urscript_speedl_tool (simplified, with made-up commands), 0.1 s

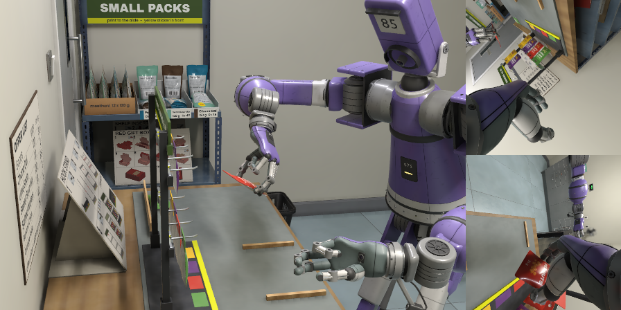R 51 527 1386, -55 79 -27, 60 15 -79, 64, tips 15 8 124, 24 87 125, 6 88 125, -10 41 63. L 146 505 906, -81 -11 -57, 58 -11 -81, 40, tips 15 -19 125, 24 -74 125, 7 -74 125, -10 -40 66. Base. Camera 757, 1 31 95, 100 -2 0

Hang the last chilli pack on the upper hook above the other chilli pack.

right: speedl(in_tool([-0.137, 0.068, -0.006, 0.24, -0.22, 0.47]), a=5)
right: rq_move(91)
right: set_thumb([0.000, 0.000, 0.000])
right: set_index([0.000, 0.000, 0.000])
right: set_middle([0.000, 0.000, 0.000])
right: set_ring([0.000, 0.000, 0.000])
left: speedl(in_tool([0.000, 0.000, 0.000, 0.00, 0.00, 0.00]), a=5)
left: rq_move(148)
left: set_thumb([0.000, 0.000, 0.000])
left: set_index([0.000, 0.000, 0.000])
left: set_middle([0.000, 0.000, 0.000])
left: set_ring([0.000, 0.000, 0.000])
set_base([0.000, 0.000, 0.00])
